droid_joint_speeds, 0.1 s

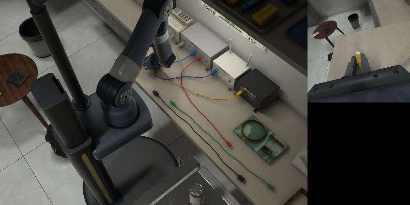R joints -21 64 106 -91 -51 13, 341 293 20, -18 77 -62, 97 23 0, 15. Torso joints 536. Camera -165 -816 1418, 24 51 -83, 84 -54 -9

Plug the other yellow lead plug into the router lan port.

[0.06, -0.41, 0.22, -0.13, 0.01, 0.27, 1.00, 0.000]
